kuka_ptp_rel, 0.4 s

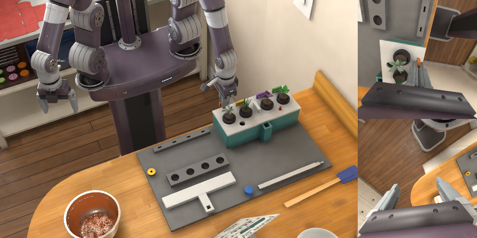R joints 50 -19 15 139 0 44 -25, 183 -334 261, 0 0 -100, 42 91 0, 94. L joints 10 1 32 125 0 23 80, 311 234 155, 0 0 -100, -100 0 0, 6. Torso joints 829. Base. Camera 1378 -324 1519, -60 21 -77, 38 92 -5

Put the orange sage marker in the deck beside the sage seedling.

R: PTP_REL {A1 -0.07, A2 0.05, A3 0.01, A4 -0.04, A5 -0.01, A6 0.00, A7 0.08}
L: PTP_REL {A1 -0.71, A2 0.23, A3 0.53, A4 0.03, A5 -1.00, A6 -1.14, A7 2.13}
L: GRIP(0.0)
